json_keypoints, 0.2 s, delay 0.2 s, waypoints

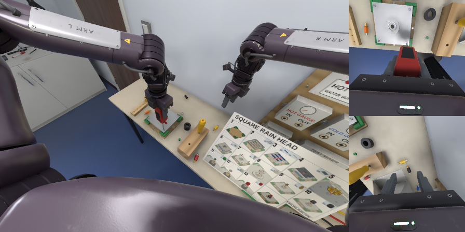R 552 -189 210, 0 0 -100, 67 -74 0, 50. L 439 125 208, 0 1 -100, -52 -86 -1, 42. Base. Camera 126 11 636, 58 9 -81, 16 -99 0
{"right": {"points": [551.8, -188.5, 330.1, 528.5, -163.1, 210.0, 575.4, -215.0, 210.3]}, "left": {"points": [438.5, 123.8, 328.5, 422.6, 98.2, 208.3, 454.6, 151.1, 208.6]}, "base": [0.0, 0.0, 0.000]}

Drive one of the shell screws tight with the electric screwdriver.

{"right": {"points": [553.6, -188.0, 329.5, 530.0, -162.7, 209.3, 577.1, -214.4, 209.6]}, "left": {"points": [439.3, 125.1, 318.6, 426.0, 102.8, 198.7, 452.6, 147.1, 198.6]}, "base": [-0.2, -0.6, 0.001]}
